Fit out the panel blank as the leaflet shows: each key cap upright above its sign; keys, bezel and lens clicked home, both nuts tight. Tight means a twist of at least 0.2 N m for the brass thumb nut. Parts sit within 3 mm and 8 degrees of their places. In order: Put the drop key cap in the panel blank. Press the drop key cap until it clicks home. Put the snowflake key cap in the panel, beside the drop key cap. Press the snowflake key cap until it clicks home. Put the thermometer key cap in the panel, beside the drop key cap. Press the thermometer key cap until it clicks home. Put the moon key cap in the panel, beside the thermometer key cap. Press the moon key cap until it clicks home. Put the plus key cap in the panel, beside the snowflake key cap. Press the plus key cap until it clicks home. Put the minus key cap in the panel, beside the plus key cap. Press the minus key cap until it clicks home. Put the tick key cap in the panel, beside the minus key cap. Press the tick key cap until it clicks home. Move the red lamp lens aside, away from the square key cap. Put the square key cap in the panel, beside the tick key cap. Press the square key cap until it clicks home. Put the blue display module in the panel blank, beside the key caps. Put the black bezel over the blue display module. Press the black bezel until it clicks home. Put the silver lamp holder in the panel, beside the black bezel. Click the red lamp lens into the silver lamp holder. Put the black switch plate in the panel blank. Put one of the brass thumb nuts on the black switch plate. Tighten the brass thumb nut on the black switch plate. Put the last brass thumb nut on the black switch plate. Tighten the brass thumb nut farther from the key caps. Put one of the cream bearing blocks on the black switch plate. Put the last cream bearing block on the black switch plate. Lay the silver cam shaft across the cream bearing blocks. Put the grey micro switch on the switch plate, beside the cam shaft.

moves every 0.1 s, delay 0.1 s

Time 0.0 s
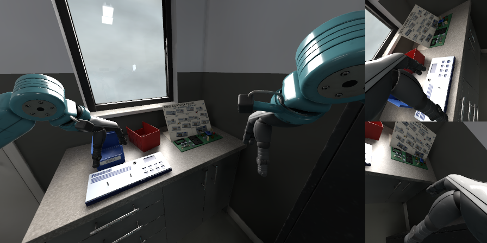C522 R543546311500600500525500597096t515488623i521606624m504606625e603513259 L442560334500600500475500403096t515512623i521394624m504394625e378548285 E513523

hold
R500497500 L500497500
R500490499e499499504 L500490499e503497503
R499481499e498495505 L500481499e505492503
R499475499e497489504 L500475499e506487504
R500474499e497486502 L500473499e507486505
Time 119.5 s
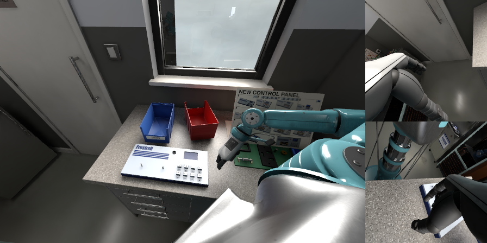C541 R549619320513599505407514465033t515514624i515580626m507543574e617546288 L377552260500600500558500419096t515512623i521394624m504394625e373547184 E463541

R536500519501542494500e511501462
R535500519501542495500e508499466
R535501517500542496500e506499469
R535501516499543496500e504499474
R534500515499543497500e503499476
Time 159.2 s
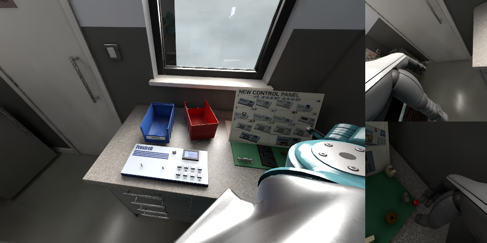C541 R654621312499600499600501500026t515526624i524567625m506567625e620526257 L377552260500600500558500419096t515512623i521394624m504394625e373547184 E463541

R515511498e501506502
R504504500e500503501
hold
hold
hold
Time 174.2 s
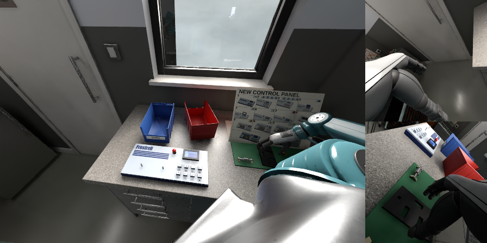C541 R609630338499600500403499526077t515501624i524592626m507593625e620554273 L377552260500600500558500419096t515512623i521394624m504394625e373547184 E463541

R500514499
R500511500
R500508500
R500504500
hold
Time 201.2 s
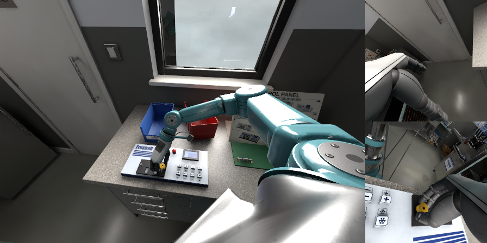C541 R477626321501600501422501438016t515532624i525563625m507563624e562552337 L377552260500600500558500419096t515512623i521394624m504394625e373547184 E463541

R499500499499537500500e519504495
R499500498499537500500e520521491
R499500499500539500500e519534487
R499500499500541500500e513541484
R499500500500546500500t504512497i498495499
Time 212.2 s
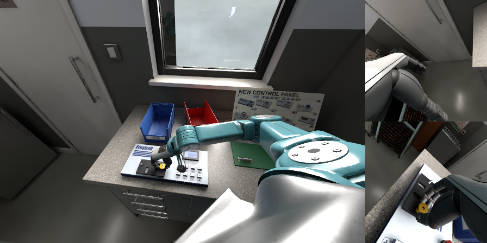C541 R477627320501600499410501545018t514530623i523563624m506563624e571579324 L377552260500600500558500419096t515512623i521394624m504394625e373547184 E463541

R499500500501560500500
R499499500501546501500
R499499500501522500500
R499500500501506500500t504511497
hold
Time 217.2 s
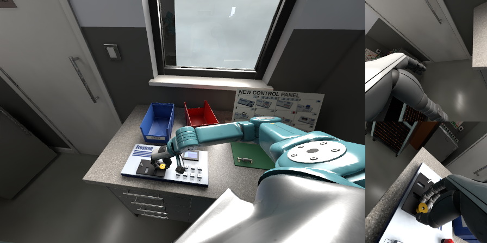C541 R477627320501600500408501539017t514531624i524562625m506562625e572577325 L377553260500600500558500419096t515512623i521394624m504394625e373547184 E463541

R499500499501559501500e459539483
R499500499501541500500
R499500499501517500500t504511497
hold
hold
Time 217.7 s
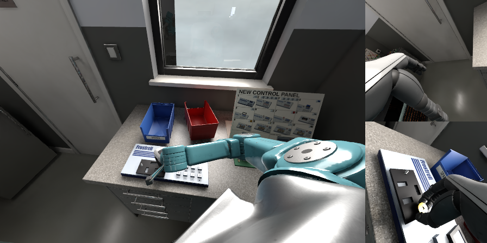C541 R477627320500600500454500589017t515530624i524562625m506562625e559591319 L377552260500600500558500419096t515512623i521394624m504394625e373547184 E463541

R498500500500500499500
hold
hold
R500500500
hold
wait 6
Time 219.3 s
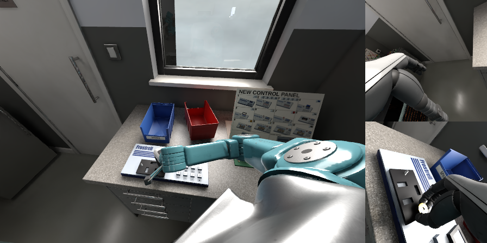C541 R477627320501600500442501582020t515528624i524563625m506563624e561590320 L377553260500600500558500419096t515512623i521394624m504394625e373547184 E463541

R501500500500445500500t500498500i500503500m500503500e537460518
R500500500499444501500t500497500i500503500m500504500
R500500500499446501500e514462517
R500499500499450501500t500499500i500502500e501461520
R500498502499454501500e490463520
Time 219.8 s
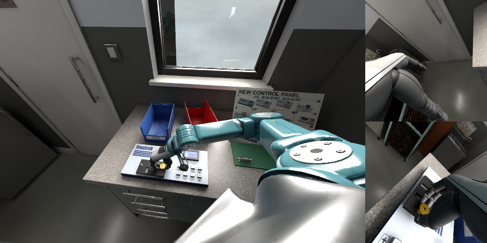C541 R477627320501600501400501506026t515526624i524567625m506567624e572574327 L377553260500600500558500419096t515512623i521394624m504394625e373547184 E463541

R500499503499456500500m501501501
R500500502500456500500
R499500500499454500500
R499499500500450500500
R499499499500445500500
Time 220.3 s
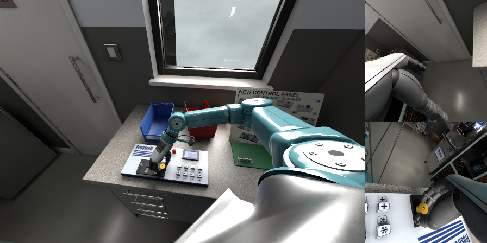C541 R477627321500600501435501424027t515526624i524568625m507568625e559565334 L377552260500600500558500419096t515512623i521394624m504394625e373547184 E463541

R500500499500442500500
R500500500500442500500e446498501
R500500500500442499500
R500500500501441499500e448490496
R500500500501456499500
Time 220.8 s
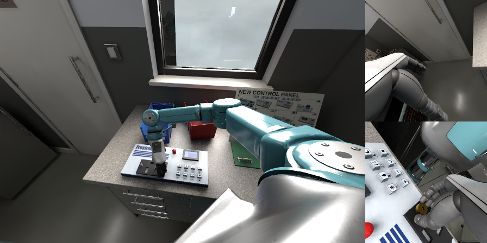C541 R477627320499600499524500403027t515526624i524568625m507568625e538565335 L377553260500600500558500419096t515512623i521394624m504394625e373547184 E463541

R500499501501479499500
hold
hold
hold
R500500500500493500500t500504500i500496500m500496500
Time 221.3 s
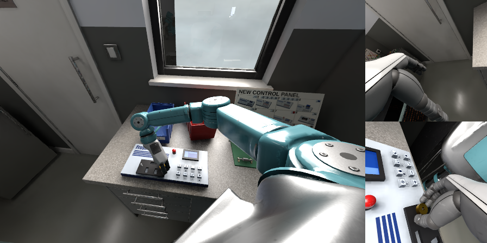C541 R477626320500600500551500414027t515526624i524568625m507568625e529563334 L377552260500600500558500419096t515512623i521394624m504394625e373547184 E463541

R500500500500486500500t500505500i500495500m500495500
R500500500500487500500t500505500i500495500m500495500
R500500500501495500500i500499499m500498499
R500501500501515500500t501507498i499497499m500497499
R500501500500534500500t501512496i499494498m499495497e523503505
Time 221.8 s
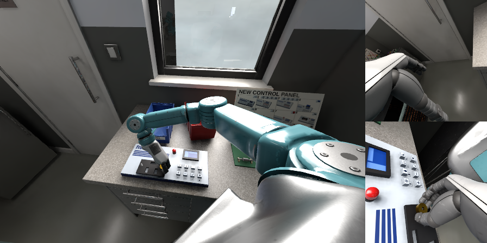C541 R477626320500600501556501417019t515530625i524564625m507563625e528563334 L377553260500600500558500419096t515512623i521394624m504394625e373547184 E463541

R500500500499548500500t501512496
R501500500500556500500t502512496i499493498m500495498e547502507
R501500500500560500500t502512497m500496499
R501500500499560500500
R501500500499560501500t503512497e554496497
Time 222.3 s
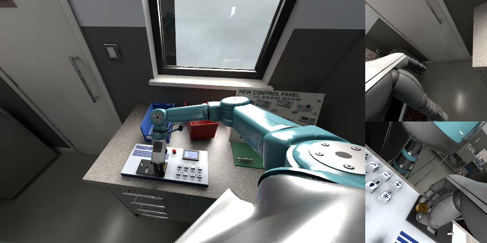C541 R477626321501600501472501404016t514531624i524563625m506562624e545564336 L377552260500600500558500419096t515512623i521394624m504394625e373547184 E463541

R501500500500559501500
R501500499500554501500
R500500499499549501500e531502492
R500500498499546501500e525519486
R500500498500546501500e520533480
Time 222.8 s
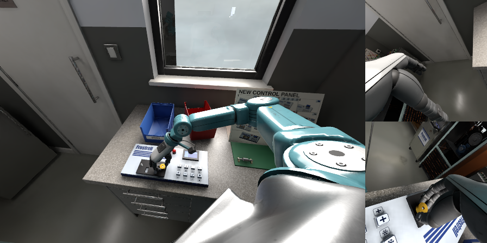C541 R477627320501600500403501477016t514531624i524563625m506562625e570565331 L377552260500600500558500419096t515512623i521394624m504394625e373547184 E463541

R500500499500548501500e511540477
R500500499500553500500
R499500499500558500500
R499500500501560501500
R499500500501558501500
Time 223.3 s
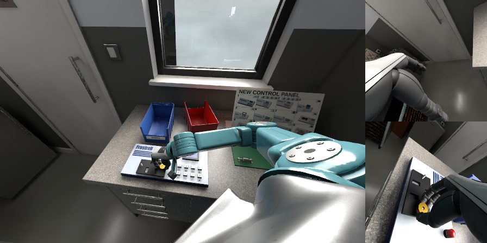C541 R477627320501600499427501568016t514531624i524563625m506562625e566586321 L377552260500600500558500419096t515512623i521394624m504394625e373547184 E463541

R499500500501539500500t504512497
R499500500501516500500
hold
hold
R499500500
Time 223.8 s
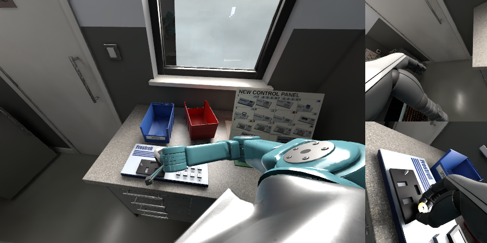C541 R477627320500600500454500589016t514531624i524563625m506562625e558593317 L377552260500600500558500419096t515512623i521394624m504394625e373547184 E463541

R499500500500503500500t502507498i499497499m500498499
R499500500500509500500t500501500i500499500m500499500
R499500500500503500500t500499500i500501500m500501500
R499500500500482500500t500499500i500502500m500502500
R499500500500461500500t501498500i500503500m500503500
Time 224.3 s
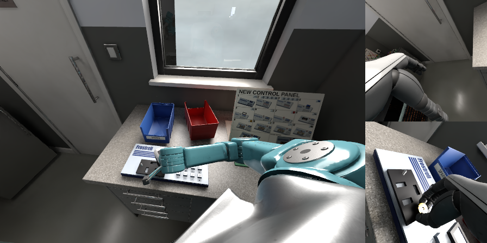C541 R477627320500600500450500587020t513529624i524564625m506563625e560592318 L377552260500600500558500419096t515512623i521394624m504394625e373547184 E463541

R500500500500449500500t501498500i500503500m500503500e538463519
R501500500500445500500t500498500i500502500m500503500
R501500500500445500500
R500499500499447501500t500499500e509462519
R499499501499451501500t501499500m500501500e496459522
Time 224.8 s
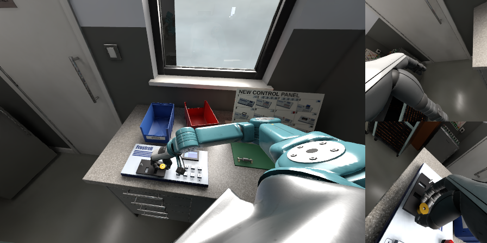C541 R477627320501600501400501508025t514527624i524567625m506567625e572573327 L377552260500600500558500419096t515512623i521394624m504394625e373547184 E463541

R500499502499455501500i500501500e487465520
R500499502499456500500
R500500501499455500500
R499500500499453500500
R499499500500448500500
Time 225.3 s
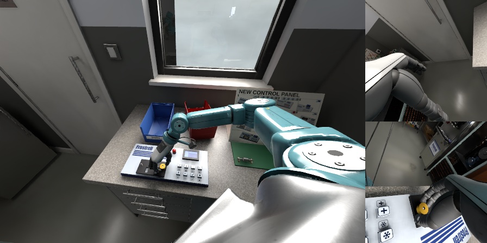C541 R477627320500600500421501439026t515526624i524568625m506567625e565564333 L377552259500600500558500419096t515512623i521394624m504394625e373547184 E463541

R499499500500444500500e452501505
R499500500500442500500
R500500499500441500500
R500500499501441499500
R500500500501445499500e453493495
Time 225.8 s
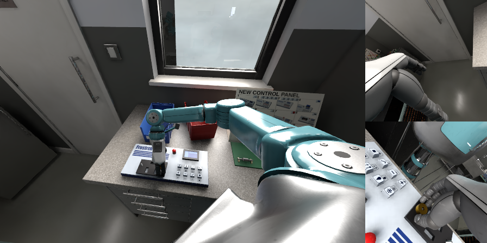C541 R477627320499600500522500402027t515526624i524568625m506567625e536566335 L377553260500600500558500419096t515512623i521394624m504394625e373547184 E463541

R500500500501465499500
R500500501501487499500
hold
hold
hold
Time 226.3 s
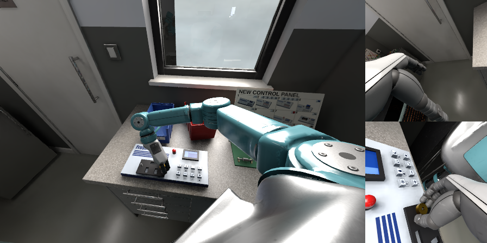C541 R477626320500600500551500414027t515526624i524568625m506567625e529564334 L377552260500600500558500419096t515512623i521394624m504394625e373547184 E463541

R500500500500493500500t500505500i500496500m500496500
R500500500500486500500
R500500500501487500500t500505500
R500501499501495500500t500501500i500501500m500501500
R500501500500514500500t500505498i500498499m500499499
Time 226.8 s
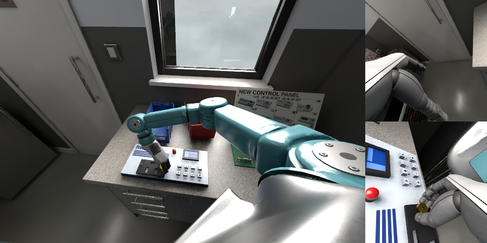C541 R477626320500600500563501422020t515529625i524565625m506564625e526564334 L377552260500600500558500419096t515512623i521394624m504394625e373547184 E463541

R500500500500534500500t501510497i499496499m500497499
R501500500500549500500t501513496i499494498m500495498e537504507
R501500500500556500500i499495499m500496499
R501500500499559500500t503512497
R501500500499560501500t504511497e555499500
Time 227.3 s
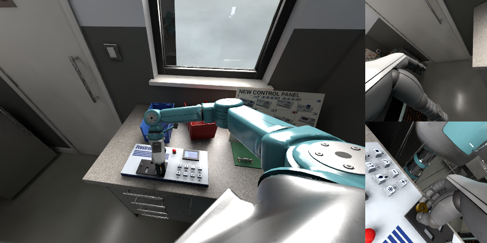C541 R477627320500600501494501400016t513532624i524564625m506562624e540565335 L377552260500600500558500419096t515512623i521394624m504394625e373547184 E463541

R501500500500560501500i499495499
R501500499500558500500
R500500499499553501500
R500500498499548501500
R500500498499545501500e524511489
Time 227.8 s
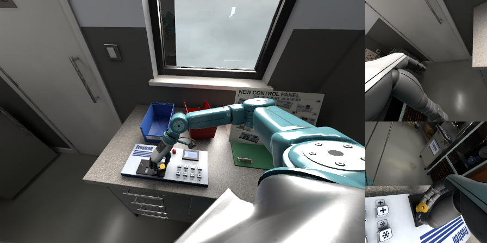C541 R477627321501600501408501461016t514532624i524564625m506562624e568564333 L377553260500600500558500419096t515512623i521394624m504394625e373547184 E463541

R500500497500545501500e519529482
R499500498500547501500e512541477
R499500498500552501500
R499500499501557500500
R498500499501559500500
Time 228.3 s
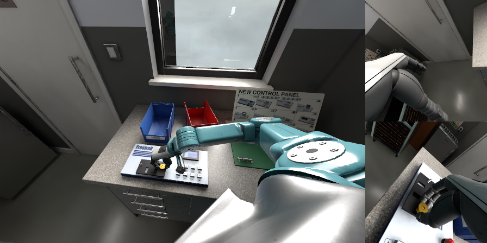C541 R477627320501600500413501548016t514532624i523564625m506562624e570581323 L377552260500600500558500419096t515512623i521394624m504394625e373547184 E463541

R499500499501559501500e459539481
R499499499501541501500
R498499500501518500500
hold
hold
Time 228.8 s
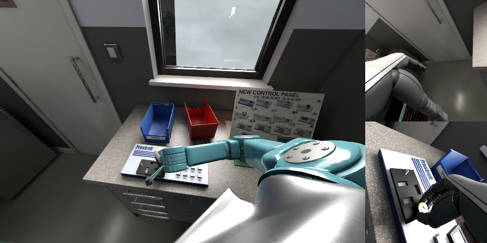C541 R477627320500600500454500589016t514531624i523564625m506562624e558592318 L377552260500600500558500419096t515512623i521394624m504394625e373547184 E463541

Rt505511497m500496499
R499500500500502500500t503507498i500497499m500498499
R499500500500508500500t500501500i500499500m500499500
R498500500500505500500t499499500i500501500m500501500
R498500500500484499500t500499500i500502500m500502500
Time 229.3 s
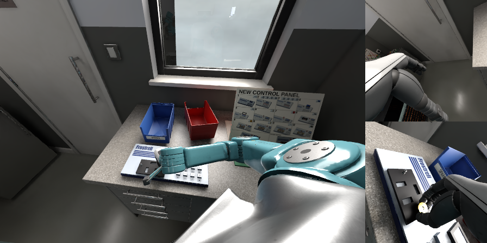C541 R477627320500600500460500592018t513530624i524564625m506562624e557594317 L377552260500600500558500419096t515512623i521394624m504394625e373547184 E463541

R499500500500463499500t501499500i500503500m500503500e530474516
R500500500500450500500t501499500m500503500
R501500500500444500500
R501500501499444501500
R500499501499447501500e510461519
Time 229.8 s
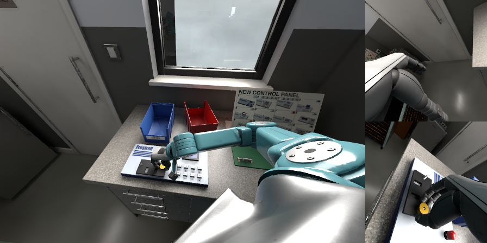C541 R477627320502600500404501529023t514528624i524567625m506566625e572577325 L377553260500600500558500419096t515512623i521394624m504394625e373547184 E463541

R499499501499451501500t500499500e496459522
R499499502499455501500t501498500e488466519
R500499502500456501500m500501500
R500499501500455500500
R499500500499453500500i500501500
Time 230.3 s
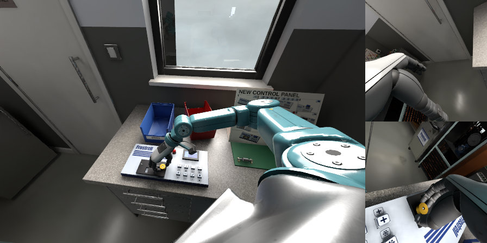C541 R477627321500600501415501448025t515526624i524567625m506567625e566564333 L377553260500600500558500419096t515512623i521394624m504394625e373547184 E463541

R498500500499449500500
R499500500500444500500
R500499499500441500500
R499499499501441499500e445498500
R500500500501441499500e445490499
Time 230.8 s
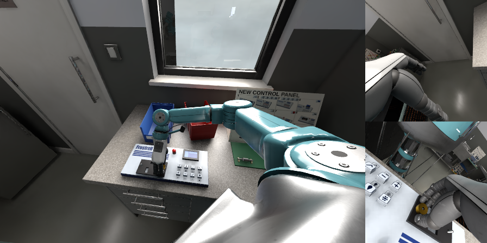C541 R477627320499600500499500400026t515526624i524568625m506567625e542566335 L377553260500600500558500419096t515512623i521394624m504394625e373547184 E463541

R500500500501444499500
R500500501501463499500
R500500501501485499500
hold
hold
